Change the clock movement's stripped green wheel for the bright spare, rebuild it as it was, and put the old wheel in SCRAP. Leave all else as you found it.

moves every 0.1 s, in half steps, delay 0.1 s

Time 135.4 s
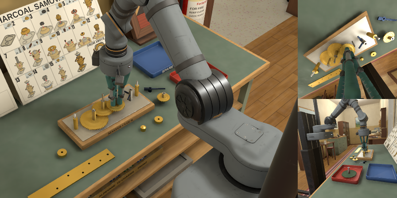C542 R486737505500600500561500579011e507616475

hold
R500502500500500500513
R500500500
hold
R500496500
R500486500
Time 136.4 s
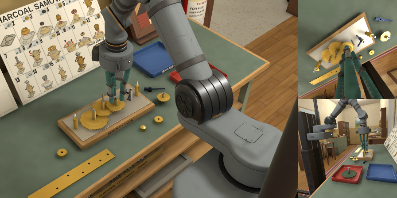C542 R487728505499600501561500579024e510611471

R549470520498500499500
R570490532
R583506538
R590518538
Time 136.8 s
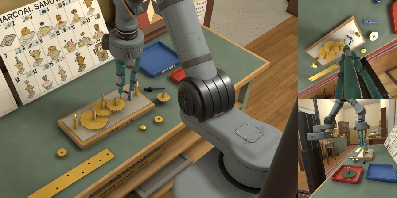C542 R498724510500600500561500579028e519608475

R588524537
R582528535
R574530533
R562528527
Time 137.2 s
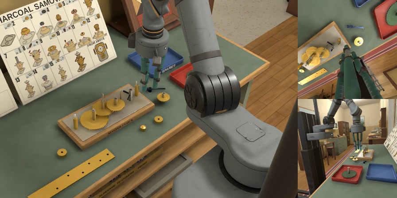C542 R517729518500600500561501579028e530611484

R549526520
R532520514
R519516508
hold
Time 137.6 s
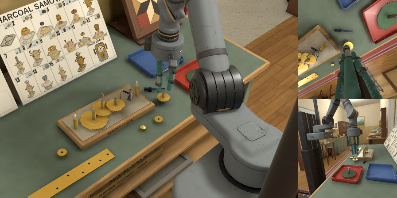C542 R526735523500600500561501579028e535614489

R502502501
hold
hold
R500518500
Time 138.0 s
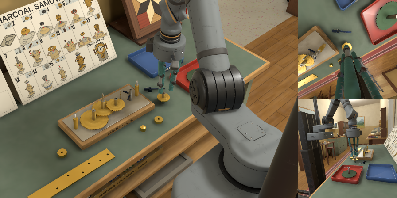C542 R527735523500600500561500579028e535614489

R500534500
R499536502
R499528502500500500480
R500516500
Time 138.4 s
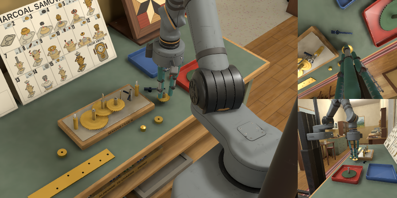C542 R527743523500600500561500579024e534619492

R500506500
hold
hold
hold
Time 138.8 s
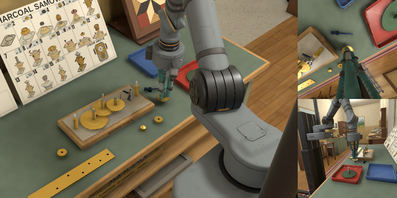C542 R527743523500600500561500579011e534619493

R500500500500500500496
hold
hold
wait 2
R500484500
